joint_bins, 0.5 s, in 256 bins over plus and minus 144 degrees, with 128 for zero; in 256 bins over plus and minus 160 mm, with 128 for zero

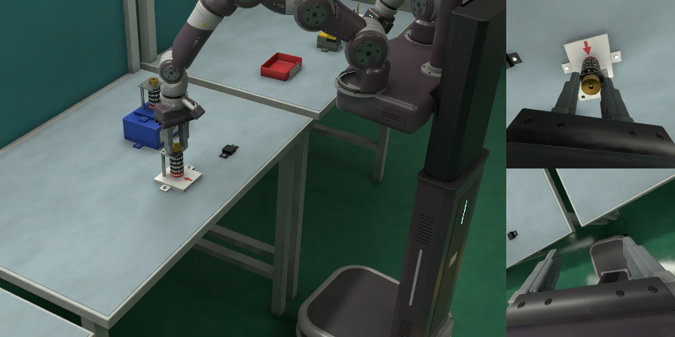R joints 23 -13 44 143 -70 -23 -122, 268 -187 1059, 36 24 -90, -12 -95 -30, 94. L joints 38 55 4 87 0 33 -54, 426 471 958, 0 0 -100, 28 96 0, 34. Torso joints 828. Base. Camera -663 1607 1925, 50 -67 -55, -80 -61 2

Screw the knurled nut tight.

128 128 128 128 128 128 128 255 128 127 129 127 128 128 181 93 128 128 128 128
